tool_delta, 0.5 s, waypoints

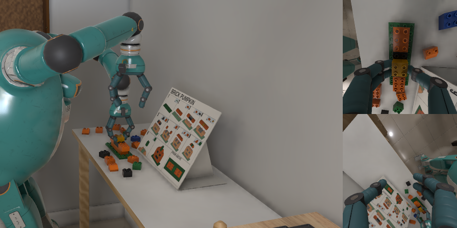R -112 357 1441, 1 100 1, -98 0 20, 56, tips 0 -37 146, 12 36 147, -12 36 147. L -186 620 1900, -1 100 -1, 92 1 40, 25, tips 0 21 144, 12 -21 146, -12 -21 146. Base. Camera 681, 1 26 97, 100 -4 0

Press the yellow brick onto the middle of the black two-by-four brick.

R499499499500500500500t500500500i500500500m500500501 L500500495500500500510t500505500i500494500m500494500 B500500500
